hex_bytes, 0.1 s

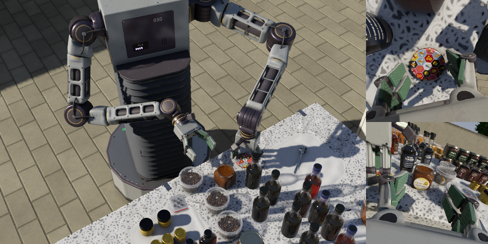R 32 1341 1071, 56 23 -80, -82 0 -58, 82. L 202 1394 1074, 0 100 0, -87 0 50, 84. Camera 1419, -3 74 67, 100 4 0

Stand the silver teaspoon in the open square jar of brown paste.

80080080080080080043B7DB77976B800800800409
